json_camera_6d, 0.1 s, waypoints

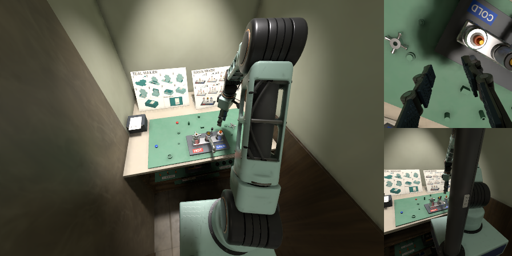R 186 -47 798, 0 66 75, -57 61 -54, 48. Base. Camera 712, 0 -66 -75
{"arm": {"position": [0.186, -0.047, 0.798], "rotation": [0.819, 0.432, -0.378, -0.574, 0.613, -0.543], "gripper": 0.048}, "base": [0.000, 0.000, 0.000]}

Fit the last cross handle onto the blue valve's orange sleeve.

{"arm": {"position": [0.254, -0.052, 0.844], "rotation": [0.829, 0.421, -0.368, -0.560, 0.626, -0.543], "gripper": 0.048}, "base": [0.000, 0.000, 0.000]}
